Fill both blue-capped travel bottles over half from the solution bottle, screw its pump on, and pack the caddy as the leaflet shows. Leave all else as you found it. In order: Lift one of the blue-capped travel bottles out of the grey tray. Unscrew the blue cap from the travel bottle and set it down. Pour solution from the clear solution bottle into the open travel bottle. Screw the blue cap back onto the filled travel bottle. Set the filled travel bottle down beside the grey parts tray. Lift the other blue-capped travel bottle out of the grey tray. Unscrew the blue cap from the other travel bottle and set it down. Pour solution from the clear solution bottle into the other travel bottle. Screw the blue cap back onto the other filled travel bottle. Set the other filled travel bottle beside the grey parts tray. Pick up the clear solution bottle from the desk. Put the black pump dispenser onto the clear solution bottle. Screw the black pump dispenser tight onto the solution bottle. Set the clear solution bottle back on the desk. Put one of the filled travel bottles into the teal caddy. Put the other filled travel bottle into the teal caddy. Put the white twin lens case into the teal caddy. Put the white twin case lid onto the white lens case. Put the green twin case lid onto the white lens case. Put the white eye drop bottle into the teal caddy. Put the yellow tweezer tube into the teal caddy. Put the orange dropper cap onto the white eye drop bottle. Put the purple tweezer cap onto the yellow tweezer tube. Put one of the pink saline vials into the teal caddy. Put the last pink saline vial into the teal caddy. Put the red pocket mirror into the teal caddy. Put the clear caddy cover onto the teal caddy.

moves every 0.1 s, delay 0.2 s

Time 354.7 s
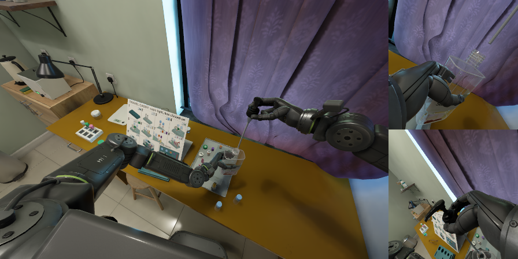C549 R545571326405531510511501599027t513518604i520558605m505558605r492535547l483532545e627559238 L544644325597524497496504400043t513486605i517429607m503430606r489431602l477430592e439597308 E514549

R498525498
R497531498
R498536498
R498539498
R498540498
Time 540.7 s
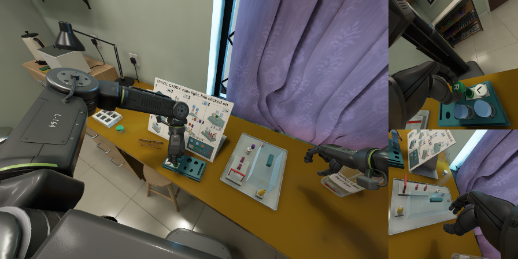C549 R596603299500600499476501597031t512518604i520561605m506561605r492534555l482532550e629555207 L480634324498600499505501600022t513478604i521443605m506444605r491464547l482465542e429553320 E514549

L499518499
hold
hold
hold
hold
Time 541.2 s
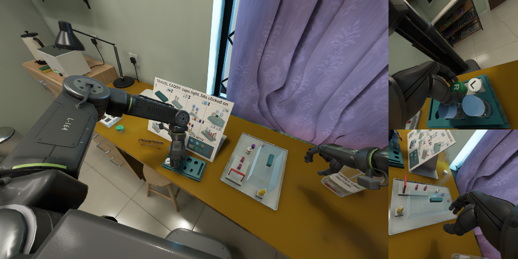C549 R596603299500600499476501597031t512518604i520561605m506561605r492534555l482532550e629554207 L480642324498600499505501600022t513478604i521443605m506444605r491464547l482465542e431556320 E514549

hold
hold
Li498509498m499508498l501501502
hold
Lt501481494
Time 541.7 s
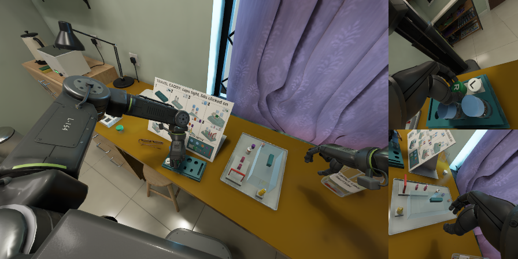C549 R596603299500600499476501597031t512518604i520561605m506561605r492534555l482532550e629555207 L480642324498600499505501600022t513478604i521443605m506444605r491464547l482465542e431556320 E514549

Li499510497l501501501
hold
Ll501501501
hold
hold
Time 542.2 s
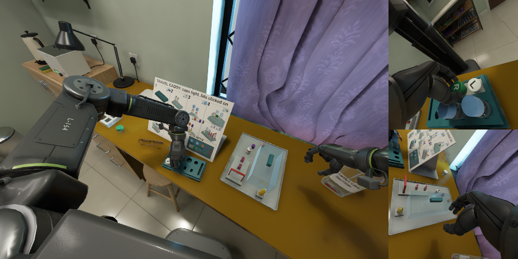C549 R596603299500600499476501597031t512518604i520561605m506561605r492534555l482532550e629555207 L480642324498600499505501600022t513478604i521442605m504444606r491464547l482467544e431556320 E514549

hold
hold
hold
hold
hold
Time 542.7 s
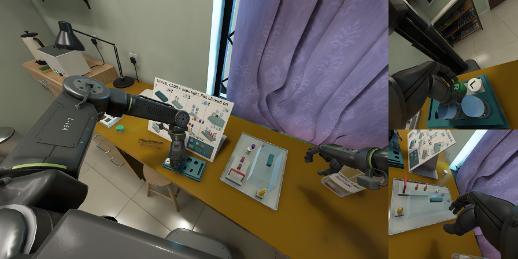C549 R596603299500600499476501597031t512518604i520561605m506561605r492534555l482532550e629555207 L480642324498600499505501600022t513478604i521442605m504444606r491464547l483467545e431556320 E514549

L499500500499500500500
hold
L499503500499499499500
L499505500
L499506500
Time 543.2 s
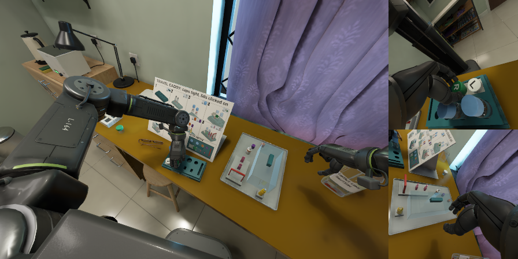C549 R596603299500600499476501597031t512518604i520561605m506561605r492534555l482532550e629555207 L480642324498600498505502600022t513478604i521442605m504444606r491464547l483467545e431556321 E514549

L499506499
L499506499
hold
hold
hold
